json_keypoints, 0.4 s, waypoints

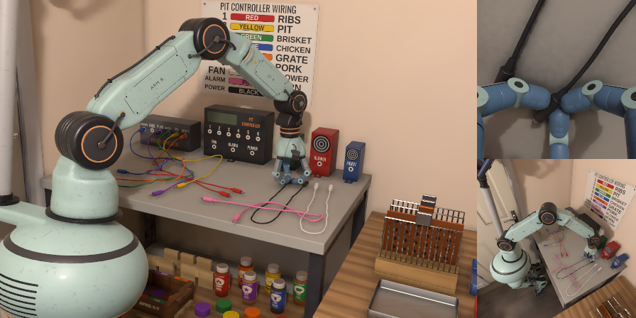R 507 -294 0, 0 -6 -100, 0 100 -6, 8, tips 0 -15 132, 10 7 131, -7 7 131. Base. Camera -883 -749 529, 87 39 -30, 42 -91 4
{"arm": {"points": [506.6, -285.8, 119.5, 506.9, -307.8, 0.7, 506.9, -279.4, -1.2], "thumb": [0.0, -14.8, 131.8], "index": [9.8, 7.1, 130.8], "middle": [-7.2, 6.9, 130.8]}, "base": [0.0, 0.0, 0.000]}

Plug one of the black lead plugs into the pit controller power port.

{"arm": {"points": [510.7, -265.6, 155.4, 511.6, -283.3, 36.3, 510.9, -263.4, 35.0], "thumb": [0.0, -6.6, 127.2], "index": [5.8, 0.0, 126.8], "middle": [-5.2, -1.2, 126.9]}, "base": [0.2, 0.1, 0.000]}
